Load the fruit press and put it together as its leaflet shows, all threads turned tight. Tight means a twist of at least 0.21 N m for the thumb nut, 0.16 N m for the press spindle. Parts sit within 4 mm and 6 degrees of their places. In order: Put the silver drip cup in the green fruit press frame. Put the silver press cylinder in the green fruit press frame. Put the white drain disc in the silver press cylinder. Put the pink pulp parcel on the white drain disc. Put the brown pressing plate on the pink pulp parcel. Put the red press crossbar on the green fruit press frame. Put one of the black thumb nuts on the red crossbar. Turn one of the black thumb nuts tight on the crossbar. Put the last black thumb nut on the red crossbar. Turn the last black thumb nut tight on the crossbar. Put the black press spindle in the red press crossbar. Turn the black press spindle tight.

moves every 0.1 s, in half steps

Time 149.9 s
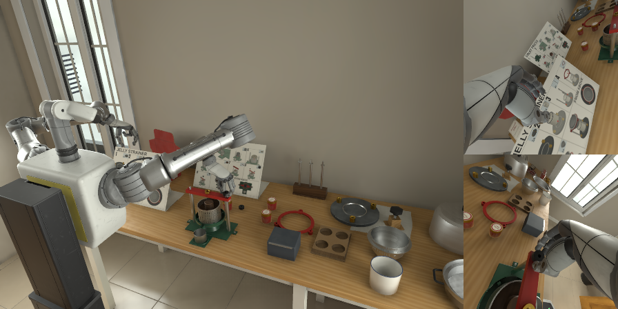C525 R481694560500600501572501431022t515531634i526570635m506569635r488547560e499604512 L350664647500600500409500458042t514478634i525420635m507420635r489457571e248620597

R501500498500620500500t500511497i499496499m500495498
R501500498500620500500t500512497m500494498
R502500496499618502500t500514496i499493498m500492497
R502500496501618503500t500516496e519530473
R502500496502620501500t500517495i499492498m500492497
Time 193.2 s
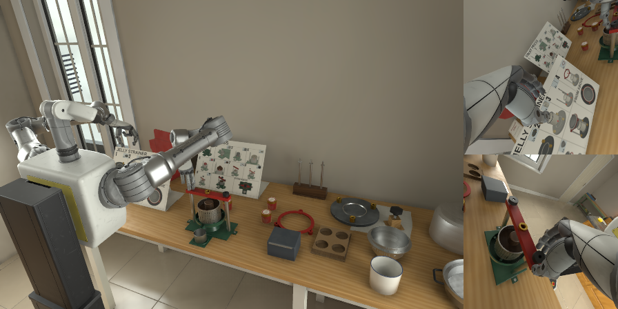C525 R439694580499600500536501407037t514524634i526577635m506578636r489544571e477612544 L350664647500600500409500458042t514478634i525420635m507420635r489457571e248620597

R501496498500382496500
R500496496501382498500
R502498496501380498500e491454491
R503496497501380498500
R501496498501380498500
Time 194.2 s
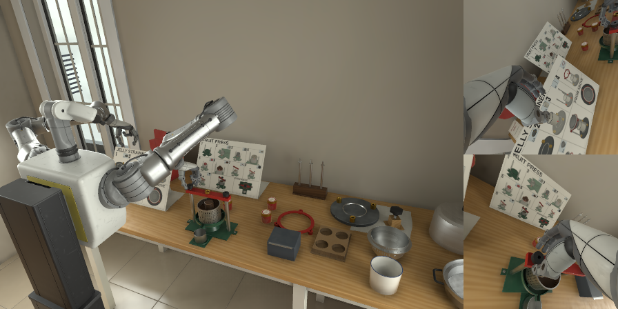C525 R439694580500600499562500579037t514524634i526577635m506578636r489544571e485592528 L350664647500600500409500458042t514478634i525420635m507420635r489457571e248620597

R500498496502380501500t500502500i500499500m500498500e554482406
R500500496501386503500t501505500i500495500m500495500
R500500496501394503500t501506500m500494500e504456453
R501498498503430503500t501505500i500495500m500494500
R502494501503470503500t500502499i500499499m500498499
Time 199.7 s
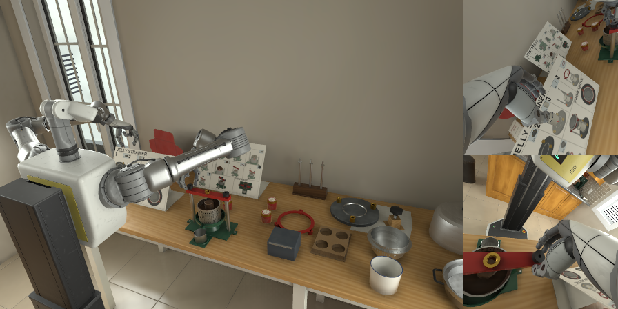C525 R439694580499600501415500447037t514524634i526577635m507577635r489543571e494619526 L350664647500600500409500458042t514478634i525420635m507420635r489457571e248619597

R499496497499380497500
R499498497499380497500e430482576
R501498498500380496500
R501498498500380496500
R501496498500382496500
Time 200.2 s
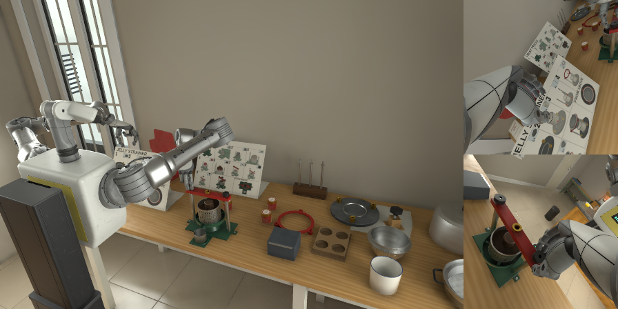C525 R439694580499600501515501401037t514524634i526577635m507577635r489543571e479614542 L350664648500600500409500458042t514478634i525420635m507420635r489457571e248620597

R499498497500380496500e448444531
R502496496500380496500e453430520
R502496496499380497500
R502496496501382498500
R502498496501380498500
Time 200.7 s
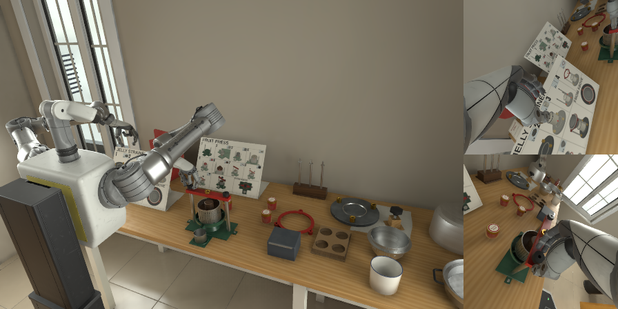C525 R439694580499600500593501464037t514524634i526577635m507577635r489543571e472601545 L350664647500600500409500458042t514478634i525420635m507420635r489457571e248620597

R502498496501380498500
R501496498501382498500
R501496498500382500500
R501496498502380501500
R502498496502380501500
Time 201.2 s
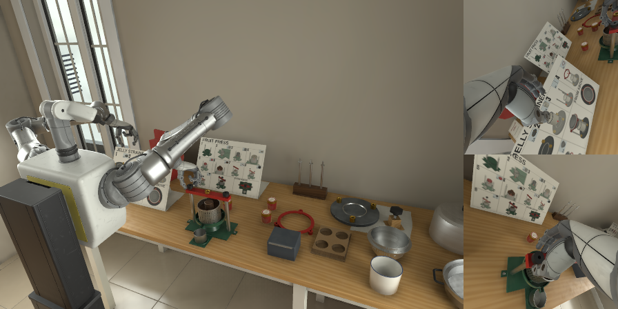C525 R439694580500600499584501555037t514524634i526577635m507577635r489543571e481592532 L350664647500600500409500458042t514478634i525420635m507420635r489457571e248620597

R502500495502380501500
R502500496502380501500e553482408
R502500496502386501500t501504500i500497500m500497500
R500498496501394503500i500496500m500496500e503454455
R501496498503426503500t501504500i500496500
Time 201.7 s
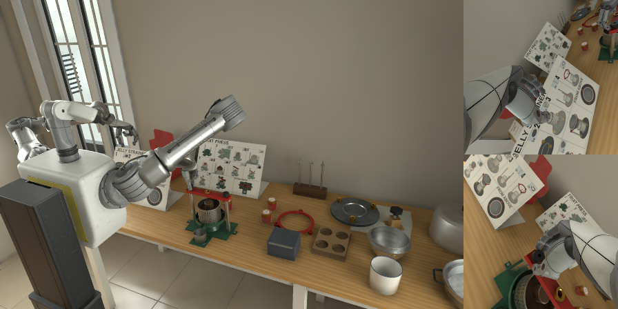C525 R439695579502600499487502599032t515527634i526575635m507575635r489543571e491586514 L350664647500600500409500458042t514478634i525420635m507420635r489457571e248620597

R502494501503466503500t501504500i500496500m500496500
Ri500496500m500496500
Rt499500500i500501500m500501500
Rt501511497i499496499m499497499r500500499
Rt502523493i498490497m499492497r500500497
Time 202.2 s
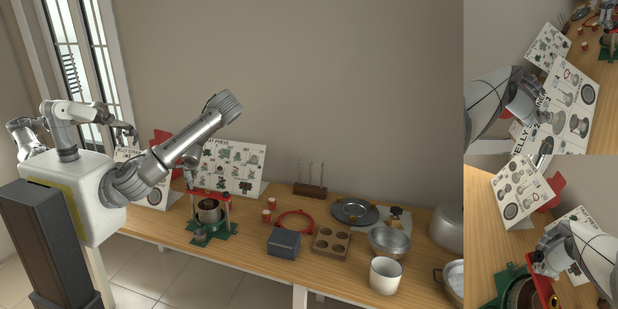C525 R439694580500600500472500596026t515529634i526572635m507572635r489543571e490582513 L350664647500600500409500458042t514478634i525420635m507420635r489457571e248620597

R499500497500512500500t501516496i499493498m500494498
R499500497500548500500t501514496i499493498r500500497
R499500497500586500500t501516496i499493498r500500497e516556523
R500498500502608501500t501519495i499490498m500493498r500500497
R497498501503616499500t501520494i499489497r500501497e459530589
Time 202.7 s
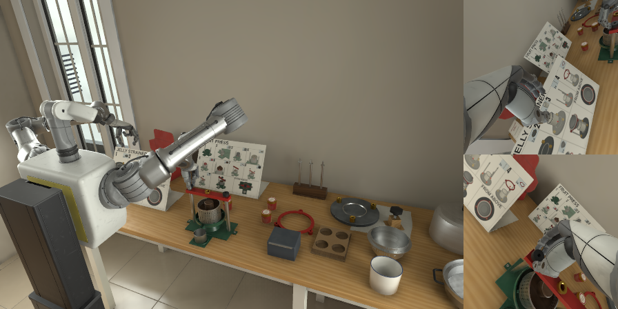C525 R439694579499600499512501599022t516532634i525571635m507569634r489543566e492591517 L350664647500600500409500458042t514478634i525420635m507420635r489457571e248620597

R497498501501618498500t502522493i498488497m499492498r500501497
R499498502499620497500t502523493i498489497r500501497
R499500502499620497500t502521493i498490497r500501497e435530589
R500500500499618497500t502520494i499491498m500496498
R502498501499618497500t501518495i499493498m500497499r500501498
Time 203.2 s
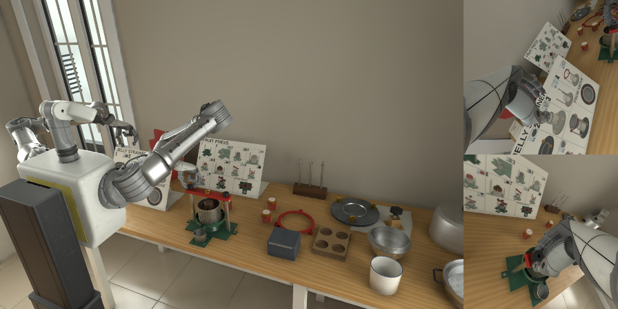C525 R439694579499600500595501530021t515530634i525569635m506567634r489545561e478598538 L350664647500600500409500458042t514478634i525420635m507420635r489457571e249620597

R502500501499618497500t501516496m500498499r500502499
R502500501501618498500t501515496i499494498
R502500501501618498500t501513496i500495498m500498499e477524527
R504500502500618500500t500512497e485518518
R504498502500618500500t501513497
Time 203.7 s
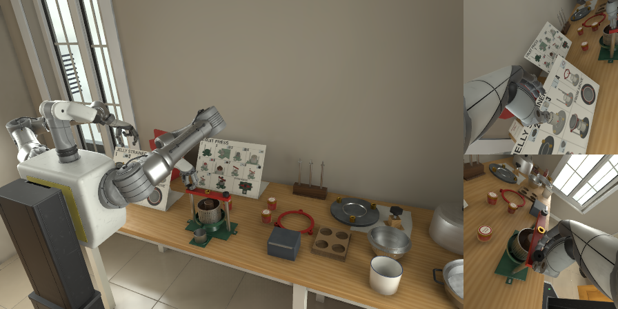C525 R438694580500600500574500433022t515531634i526570635m506569634r489547560e473606546 L350664647500600500409500458042t514478634i525420635m507420635r489457571e249620597

R506500501500618500500t501518495i498491498m500495498
R507500499500620500500t501520494i498490497m500493497
R505500498500620500500t501520494i498489497e543534469
R506500496502618501500t501519494
R506500496502618501500t501518494
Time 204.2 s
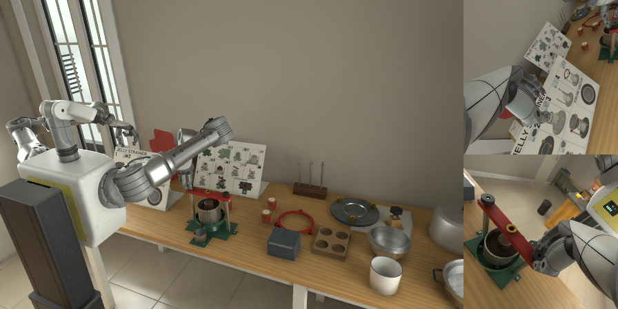C525 R438694580501600500480500402021t516532634i526570635m506569634r489547560e482614540 L350664648500600500409500458042t514478634i525420635m507420635r489457571e248620597

R506500496501618503500t501518495m500493498
R506500496501618503500t501518495
R504498495501618503500t500517495
R504500495501620503500t500517495m500494498
R504500495501620503500t500516495i499490497
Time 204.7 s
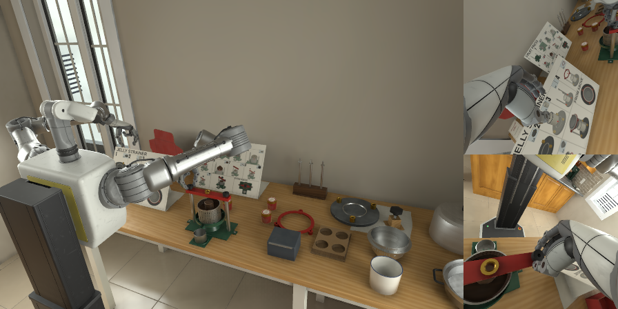C525 R438694580501600500405501468021t516532634i526570635m506568634r489547560e497617520 L350664647500600500409500458042t514478634i525420635m507420635r489457571e248620597

R502500495502620501500t500515496i499491498m501495499
R502500495502618501500t500514496m501496499
R502498495501610503500t500513497
R500500496501598503500t500510498i499494499m500497499
R500500496502564501500t500503499i499498499m500499499
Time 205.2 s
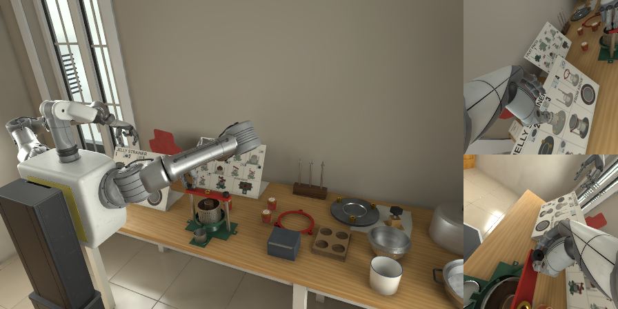C525 R439694580501600499416501555022t515532634i526571636m507569635r489547560e503604504 L350664647500600500409500458042t514478634i525420635m507420635r489457571e248620597

R500498496502528501500t500500499i500501500m499500500
Rm500501500
Rt500500499i500501500m500501500
Rt500499500i500501500m500501500
Rt500497500i500503500m500503500
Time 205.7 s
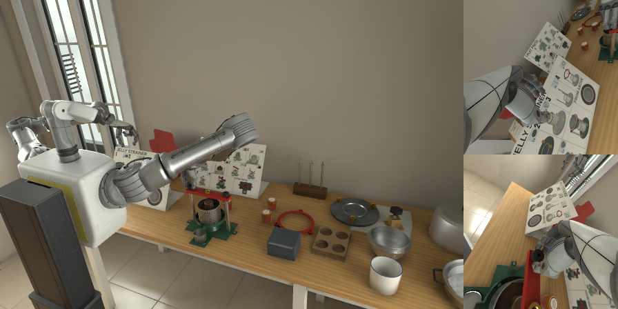C525 R439694580500600500429500571026t515530633i526572636m507571635r489547560e501600504 L350664647500600500409500458042t514478634i525420635m507420635r489457571e248620597

Rt499494501i500506500m500507500r500499503
Rt499495500m500507500r500497507
Ri499502499m500504500r500497507
R499500497500478500500t500499500i499500500r500498507
R499498497500440500500
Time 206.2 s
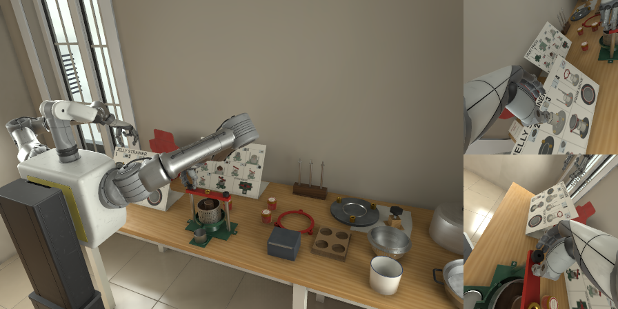C525 R439694580500600500428500570037t514524634i526577635m507577635r489544567e502602504 L350664647500600500409500458042t514478634i525420635m507420635r489457571e248620597

R501498498500406500500r500500503e511584525
R501496498499388502500
R498496499499384502500r500500501
R497496501499384502500
R498498499500382500500
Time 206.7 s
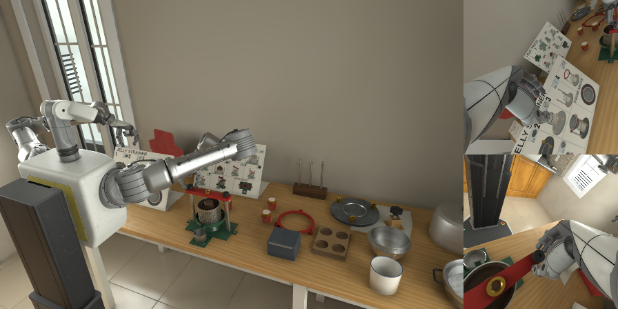C525 R439694580500600500400500490037t514524634i525577636m507577635r489544571e500618516 L350664647500600500409500458042t514478634i525420635m507420635r489457571e248620597

R496498498499382497500e439508600
R498498499499382497500
R498496499499382497500
R499498497499382497500e432486577
R499498497500382496500
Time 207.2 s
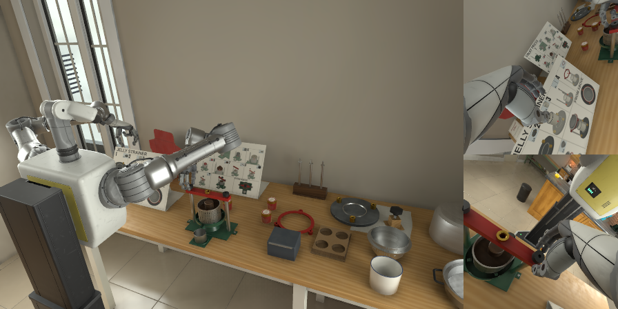C525 R439694580498600501468500405037t514524634i525577636m507577635r489544571e485618537 L350664648500600500409500458042t514478634i525420635m507420635r489457571e248619597

R501498498500384496500
R501496498500384496500
R502498496500382496500e455460530
R501498498502382496500
R501496498501382498500
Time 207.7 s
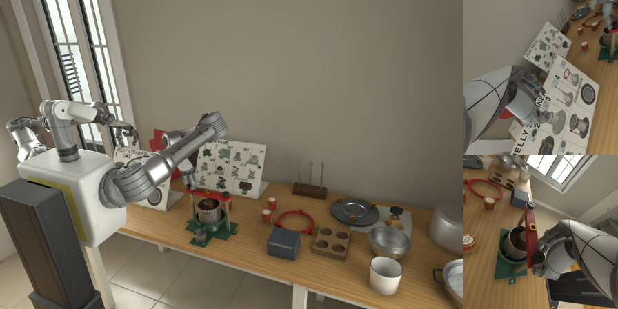C525 R439694580499600500557501418037t514524634i525577636m507577635r489544571e475609545 L350664647500600500409500458042t514478634i525420635m507420635r489457571e248620597

R501496498501382498500
R502496496501382498500
R501498498501382498500e508454477
R501496498501382498500
R501496498503382499500
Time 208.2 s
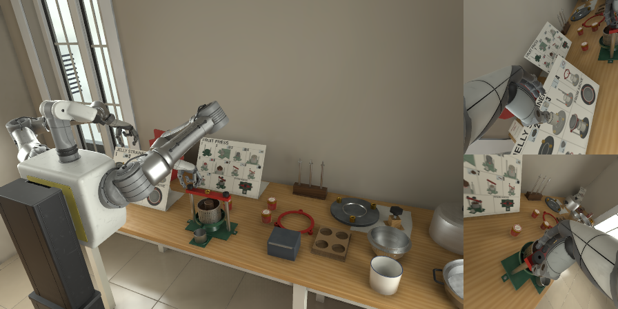C525 R439694580500600499598500517037t514524634i525577636m507577635r489544571e476598540 L350664647500600500409500458042t514478634i525420635m507420635r489457571e248620597

R502498496503384499500
R502498496502384501500e555470424
R500498496502382501500
R500498496502382501500
R501500494501384503500t501503500i500496500m500497500e545478411
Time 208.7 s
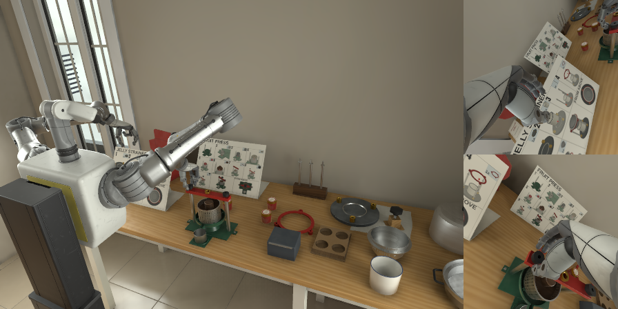C525 R439694580501600499535500594037t514524634i525577636m507577635r489544571e490592521 L350664647500600500409500458042t514478634i525420635m507420635r489457571e248620597

R502500496501388503500t501505500i500494500m500496500
R501498498501414503500m500496500
R502496501503456503500t501504500i500495500m500496500
Rt501503500m500496500
Rt500506499i500496499m500498500
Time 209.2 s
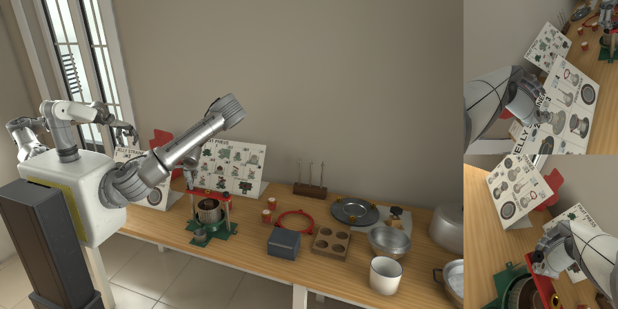C525 R439694580501600500477500597027t515528634i526570636m507571635r489544571e492585512 L350664647500600500409500458042t514478634i525420635m507420635r489457571e248620597

R500498496t502520494i499491497m500493497r500500497
R500500496500524500500t501516496i499493498m500495498
R499500497500568500500t501515496i499492498r500500497e507538523
R499498497500602500500t501515496i498490497m500496499r500500497
R498498499502616501500t501516496i498489497m500495499r500500497e465532583
